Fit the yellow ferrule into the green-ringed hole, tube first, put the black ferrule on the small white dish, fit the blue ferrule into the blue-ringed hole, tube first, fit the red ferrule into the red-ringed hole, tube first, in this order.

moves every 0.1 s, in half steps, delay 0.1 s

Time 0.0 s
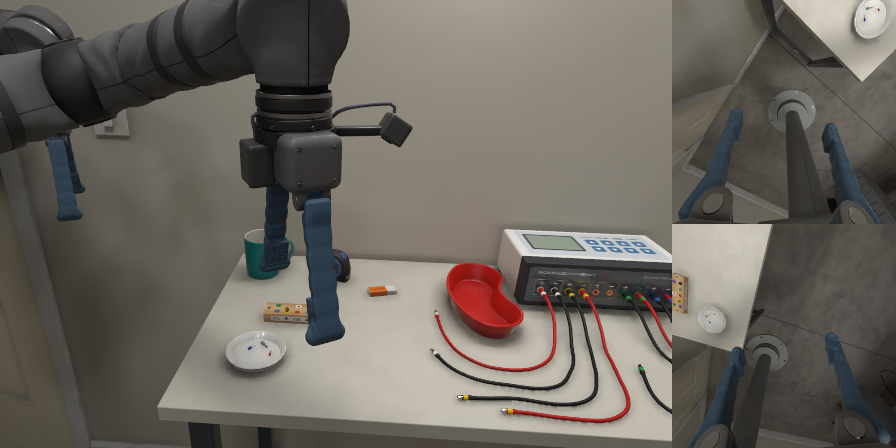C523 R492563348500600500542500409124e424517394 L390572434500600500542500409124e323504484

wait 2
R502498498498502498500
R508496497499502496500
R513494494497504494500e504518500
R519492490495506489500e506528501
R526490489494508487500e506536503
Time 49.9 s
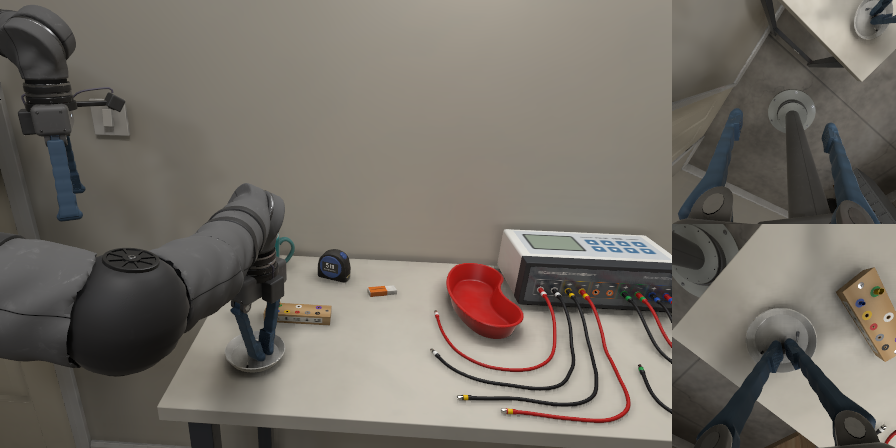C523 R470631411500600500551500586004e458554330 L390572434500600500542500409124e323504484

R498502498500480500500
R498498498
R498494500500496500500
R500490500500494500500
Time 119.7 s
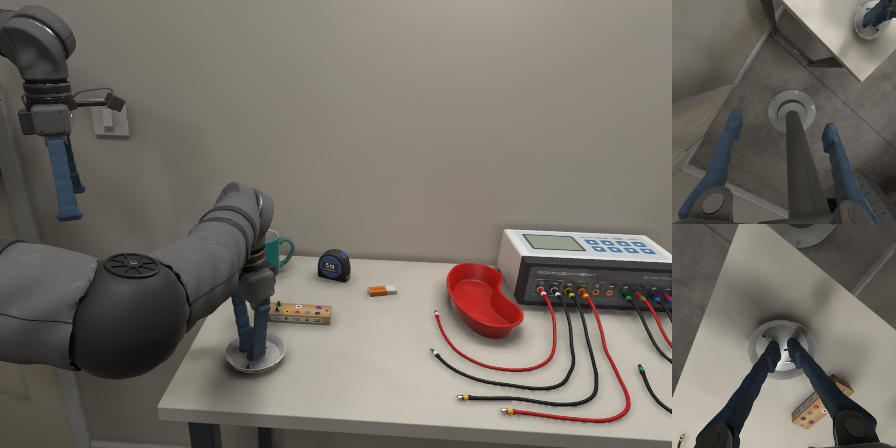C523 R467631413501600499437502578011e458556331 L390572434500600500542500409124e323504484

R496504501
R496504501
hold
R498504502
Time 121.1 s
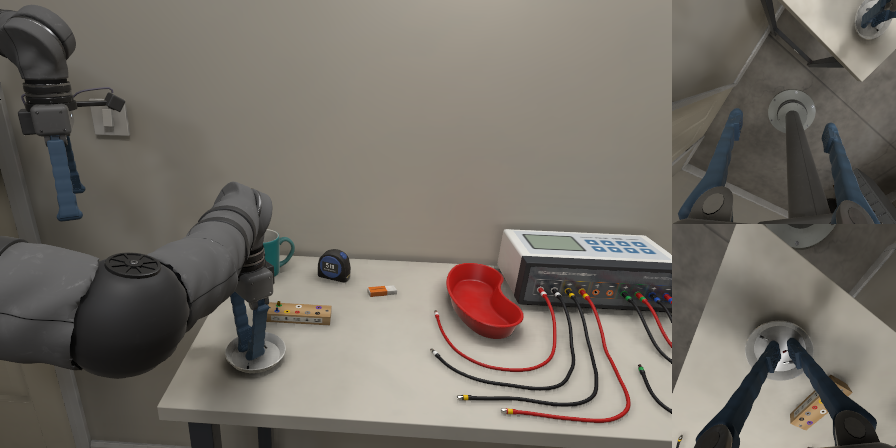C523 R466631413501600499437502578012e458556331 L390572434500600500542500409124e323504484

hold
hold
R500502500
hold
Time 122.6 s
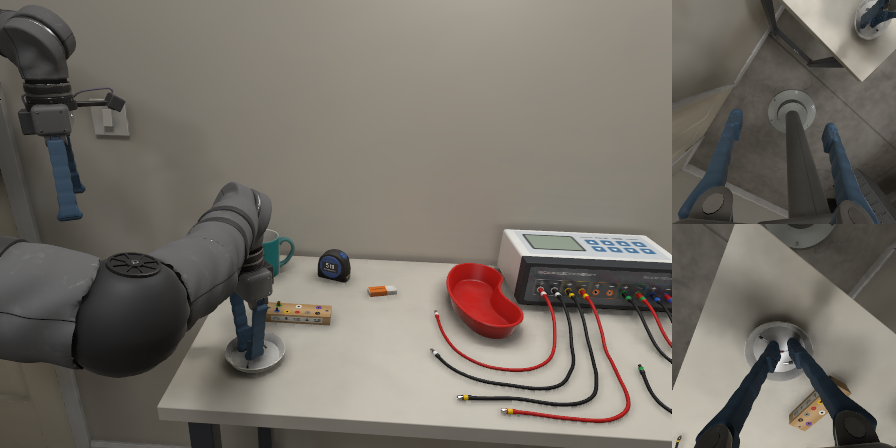C523 R466631414501600499437502578012e458556332 L390572434500600500542500409124e323504484

R501500506
R501500504502500502500
R502500502502500502503
hold
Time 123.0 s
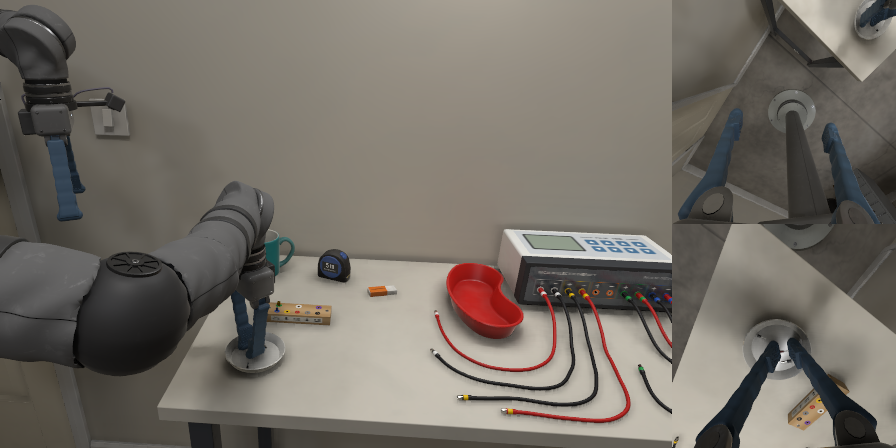C523 R466631414500600500437500577012e458556332 L390572434500600500542500409124e323504484

R500500500500500500500
hold
hold
hold
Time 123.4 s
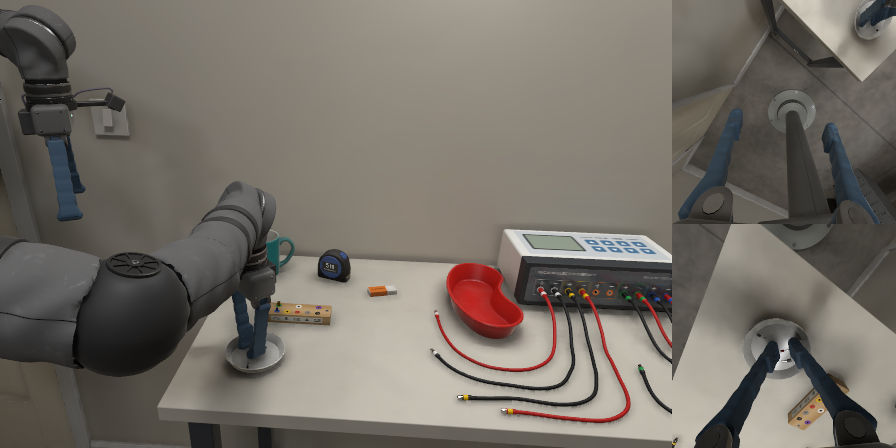C523 R466631415499600500437500578015e458556332 L390572434500600500542500409124e323504484

hold
R500496500
R500494500500498500500
R502492498500494500500
R502494496500490500500
hold
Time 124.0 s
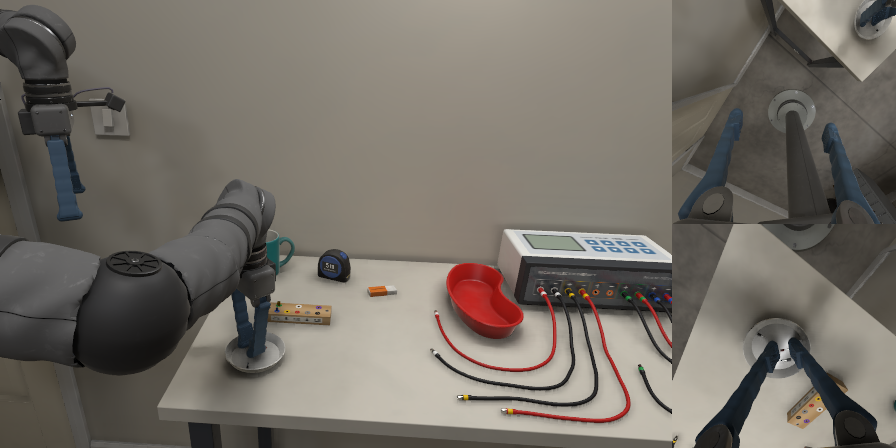C523 R466630414499600500435500576015e458556332 L390572434500600500542500409124e323504484

R502498498
R502498500500498500500
R502500500500500500496
R500500500
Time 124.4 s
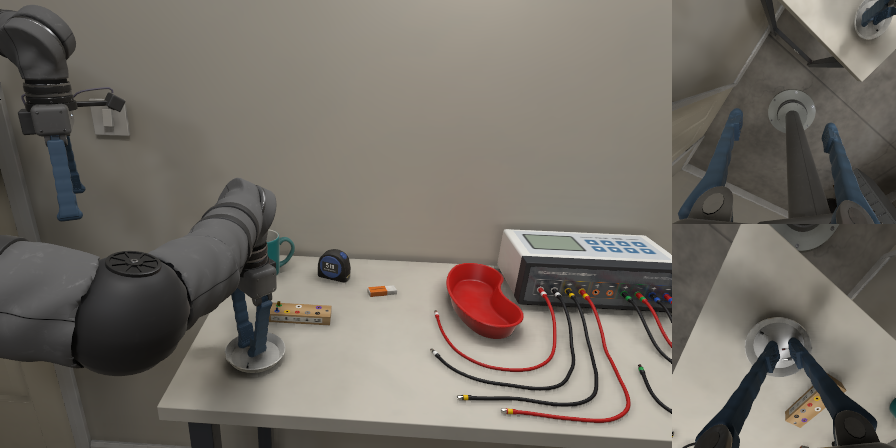C523 R467629414499600500433500574015e458555332 L390572434500600500542500409124e323504484

R500500500500500500500
hold
R500500500
hold
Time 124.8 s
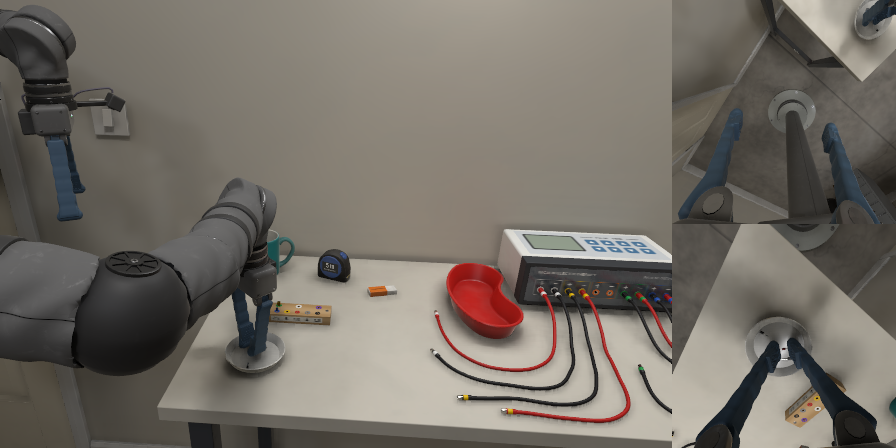C523 R467629414499600500433500574011e458556332 L390572434500600500542500409124e323504484

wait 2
R502502498498500498500
R505504495499500496500
R504506497
R502508496498500498500
R500508498
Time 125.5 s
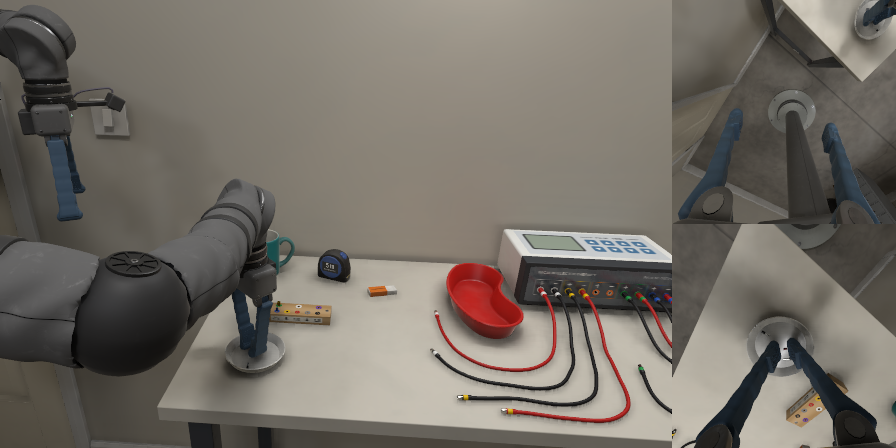C523 R467630413501600499433501574011e458556331 L390572434500600500542500409124e323504484

R500506500
hold
hold
hold
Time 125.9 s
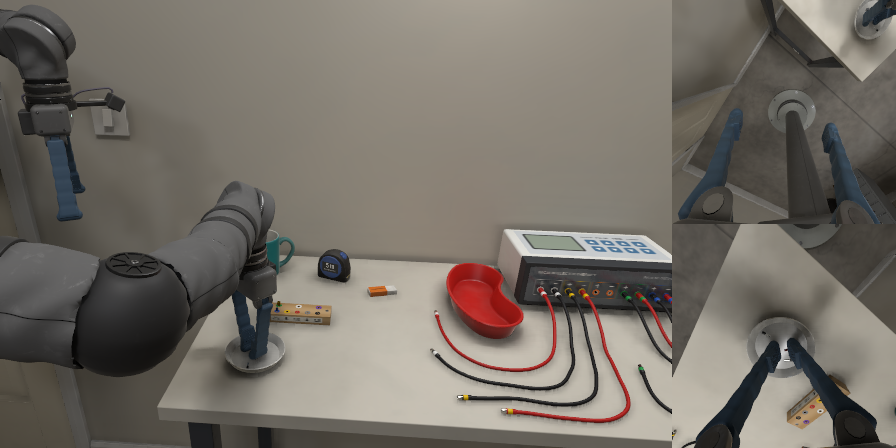C523 R467630413501600499433502574011e458556332 L390572434500600500542500409124e323504484

R498502502
hold
hold
R496504501
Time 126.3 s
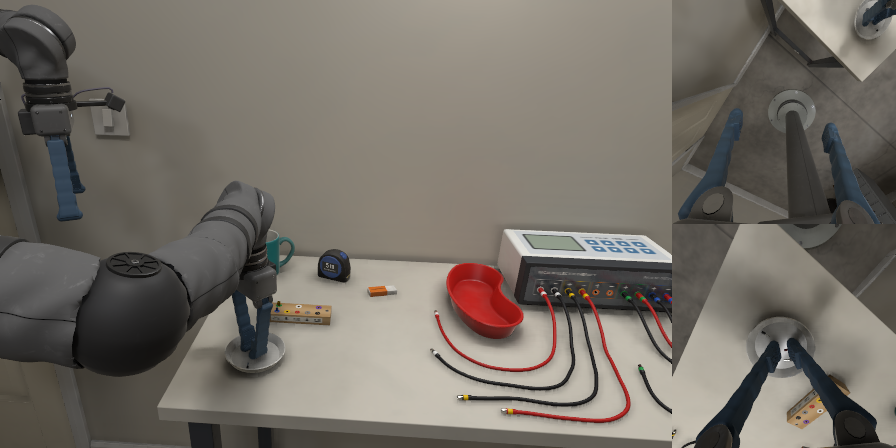C523 R467630414502600499433502574011e458556332 L390572434500600500542500409124e323504484

hold
R496504501
R498502502
R498504502
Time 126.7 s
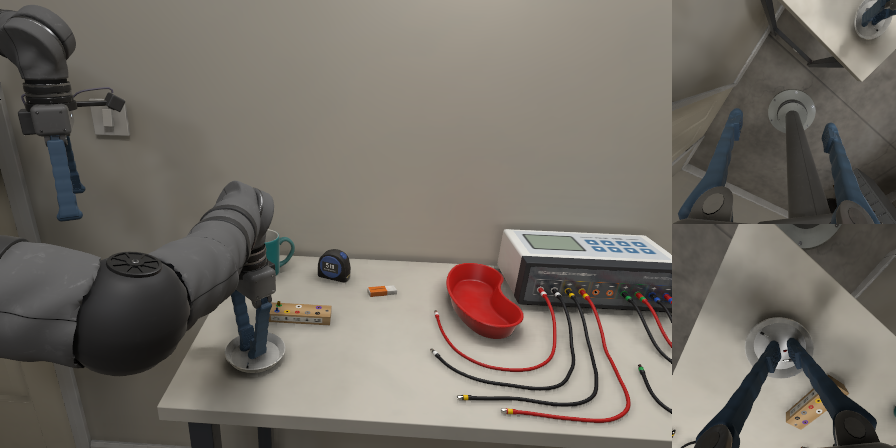C523 R467631414502600499433502574011e458556332 L390572434500600500542500409124e323504484

R498504502
hold
hold
R500502500
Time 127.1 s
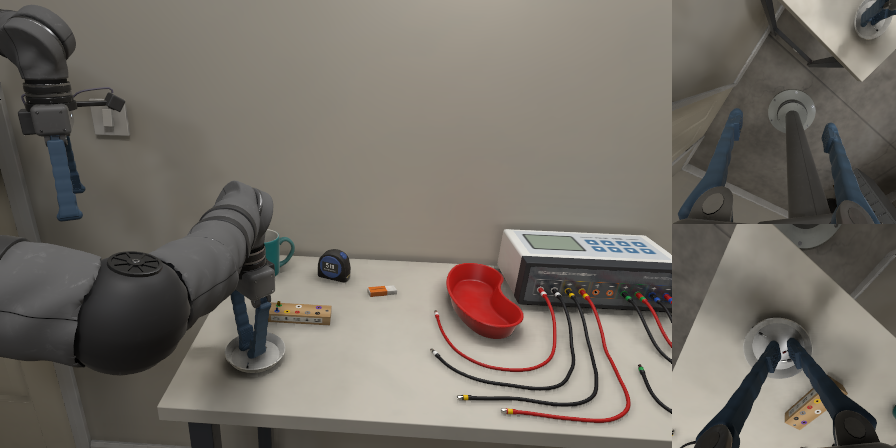C523 R466631414501600499433502574011e457556332 L390572434500600500542500409124e323504484

hold
hold
hold
hold
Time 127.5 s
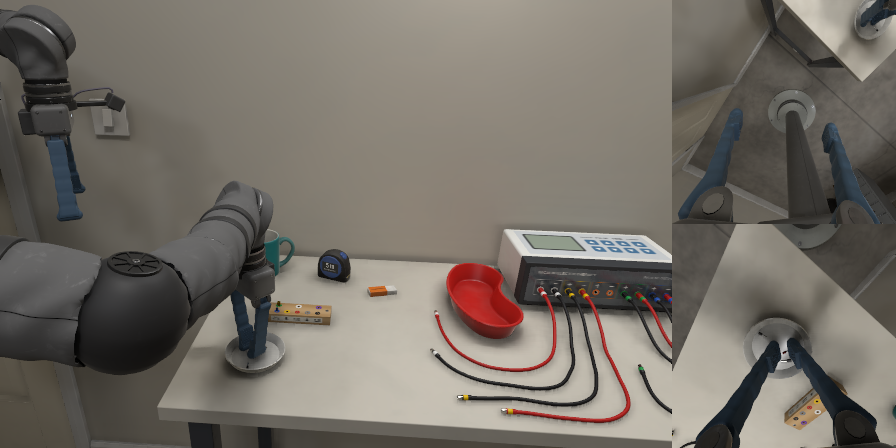C523 R466631414501600499433502574011e457556333 L390572434500600500542500409124e323504484

R500504500
hold
hold
hold
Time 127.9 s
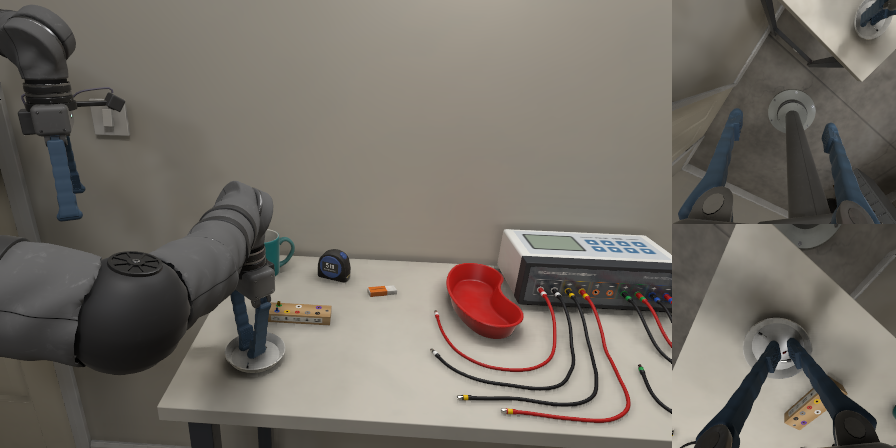C523 R466631414501600499433502574011e457556333 L390572434500600500542500409124e323504484

hold
hold
R500506500
R498506500500500500497
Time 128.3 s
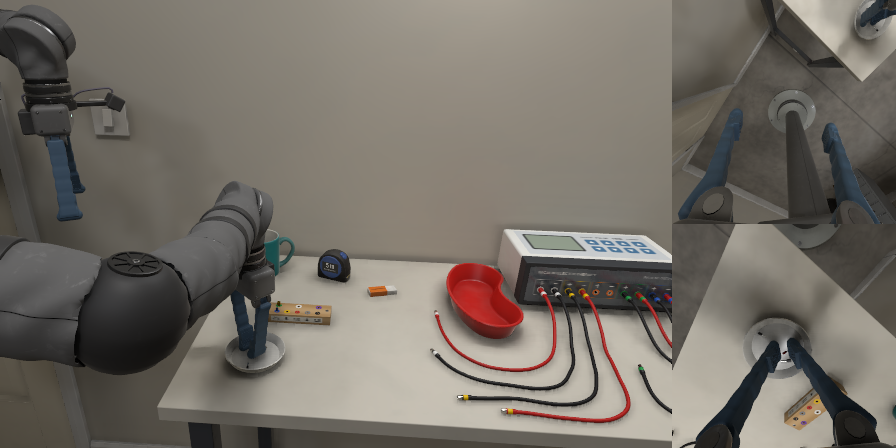C523 R466631414501600499433502574011e457556333 L390572434500600500542500409124e323504484

R498506500
R498506500
hold
hold
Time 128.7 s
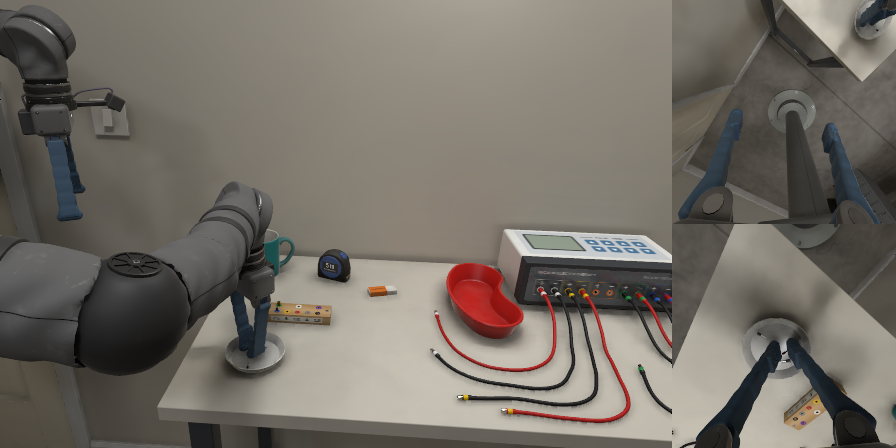C523 R466631415501600499433502574007e457556333 L390572434500600500542500409124e323504484

R500504500
hold
hold
hold
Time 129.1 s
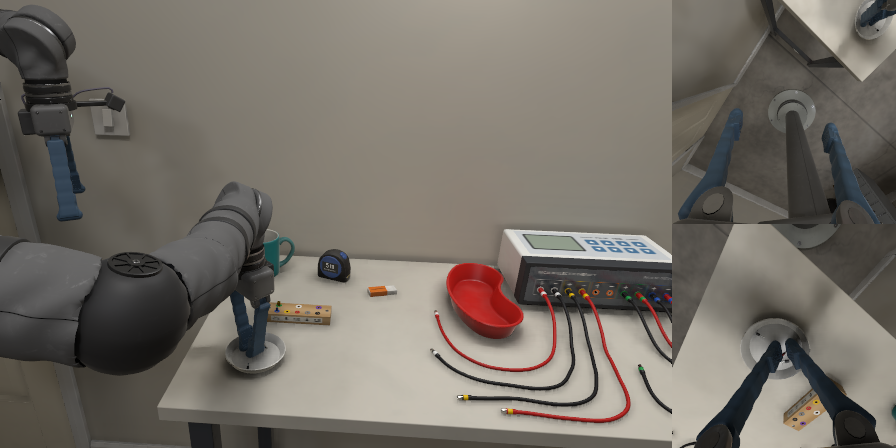C523 R466631415501600499433502574006e457556333 L390572434500600500542500409124e323504484

R500502500
R498500500
R498498500
R498498502502500502500
R500496502
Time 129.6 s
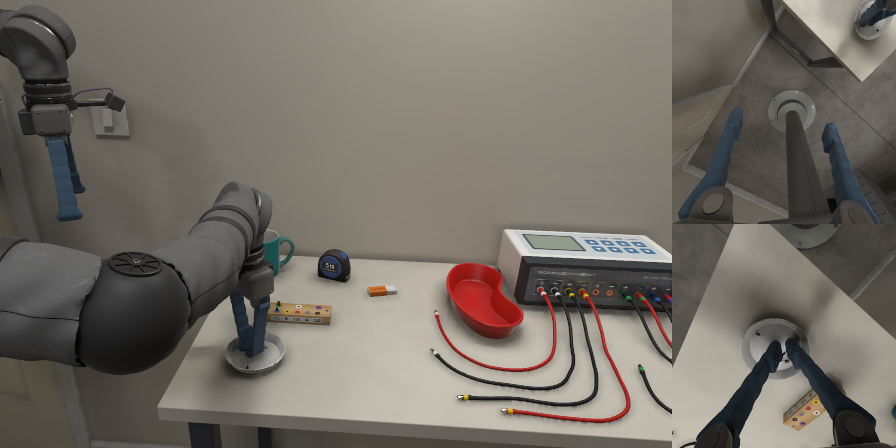C523 R466631415501600499433502574007e457556333 L390572434500600500542500409124e323504484

R500496502
hold
hold
R500498500502500500503
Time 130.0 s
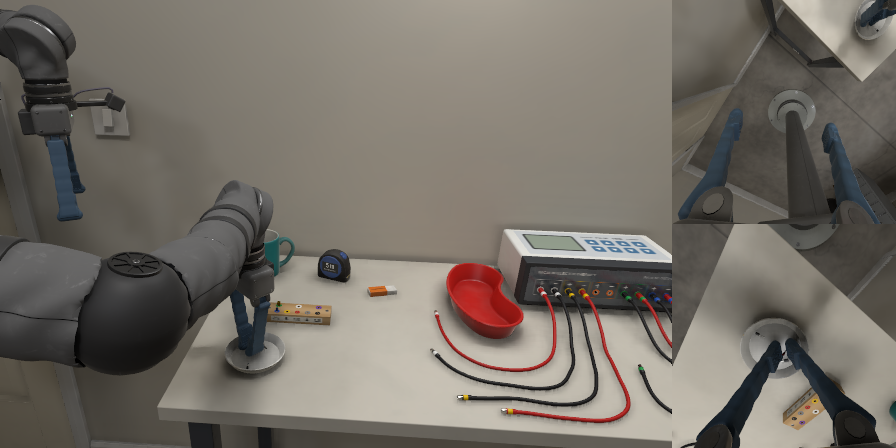C523 R466630415500600500433501574007e457556333 L390572434500600500542500409124e323504484

R500500500502500500503
R500500500500500500503
R500500500500500500503
hold
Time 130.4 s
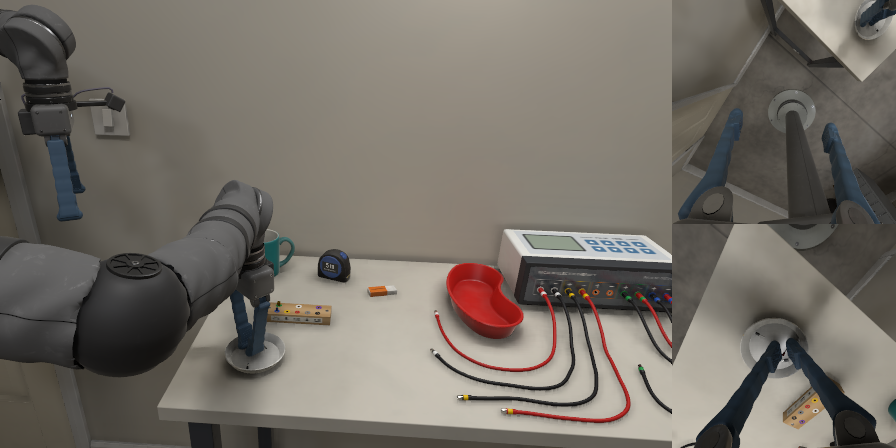C523 R466630415500600500433500574009e457556332 L390572434500600500542500409124e323504484

R500500500500500500497
hold
hold
hold
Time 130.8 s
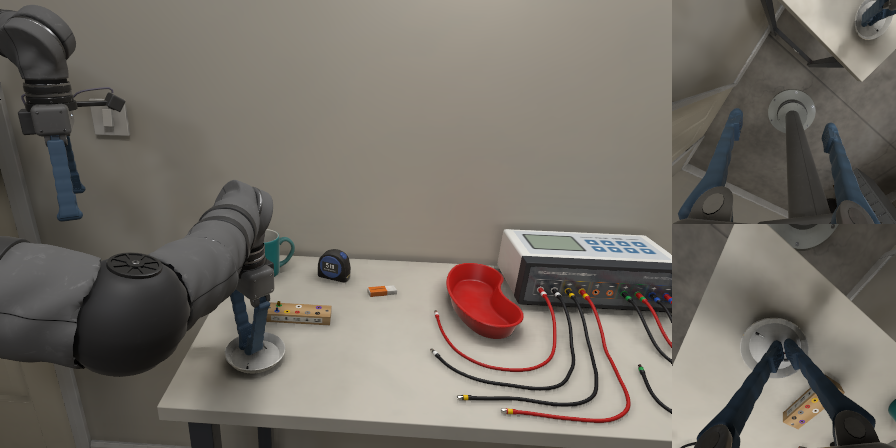C523 R466630415500600500433500574002e457556332 L390572434500600500542500409124e323504484

hold
R500494500
R500490500500500500510
R500490500
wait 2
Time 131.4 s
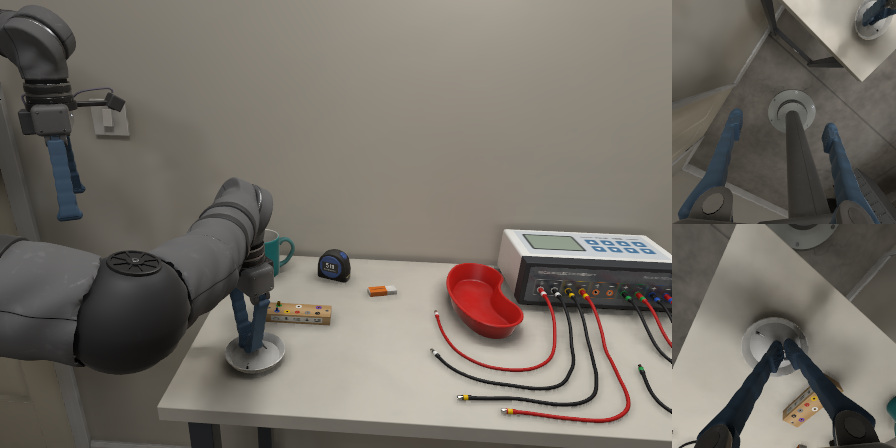C523 R466629415500600500433500574004e458556332 L390572434500600500542500409124e323504484

hold
hold
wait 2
R500500500500514500496
R498500502500528500500
